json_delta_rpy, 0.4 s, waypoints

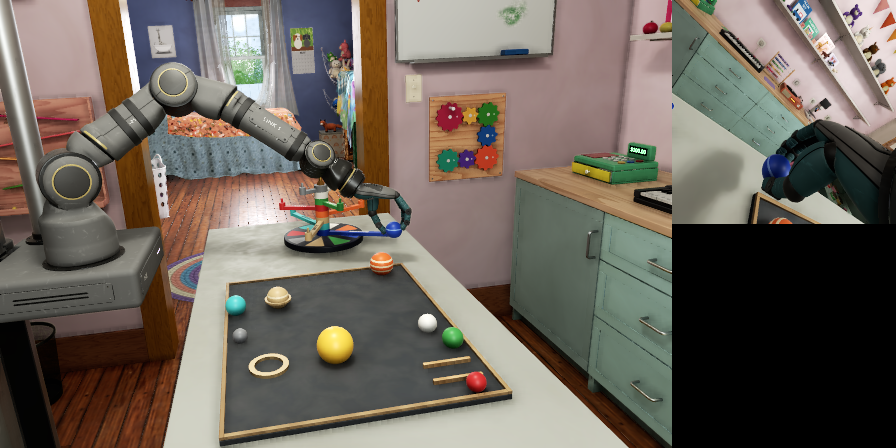R 684 1 87, 27 -8 -96, 93 -25 28, 29, tips 13 17 104, 17 58 105, 3 59 105. Base. Camera 403 -1028 421, 14 95 -29, 99 -17 -5

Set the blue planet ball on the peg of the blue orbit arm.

{"arm": {"position": {"x": 29.3, "y": 129.5, "z": -2.6}, "rotation": {"roll": -0.1, "pitch": -0.1, "yaw": 2.5}, "grip": 0.17, "thumb": {"thumb_x": 0.0, "thumb_y": 17.0, "thumb_z": -4.0}, "index": {"index_x": 0.0, "index_y": -10.0, "index_z": -2.0}, "middle": {"middle_x": 0.8, "middle_y": -6.4, "middle_z": -2.2}}, "base": {"forward": -0.1, "left": 0.1, "turn_left": 0.0}}
